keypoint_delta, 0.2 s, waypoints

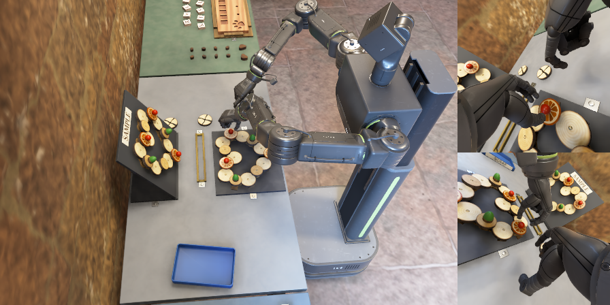R 69 1156 1114, 0 100 0, -82 0 -57, 41, tips 13 3 98, 13 76 99, 5 36 62, -8 34 56, -18 33 50. L 14 1174 1010, 0 100 0, 90 0 -43, 30, tips 13 -18 104, 20 -60 106, 5 -61 105, -9 -34 56, -18 -33 50. Base. Camera 1259, 0 80 60, 100 -1 0

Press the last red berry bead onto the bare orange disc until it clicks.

R500500500503500503496500498t500499500i500500501m500500499r500501499l499500499 L459473484506499497499500503t501500500i500500500m500500500r500500500l500500499
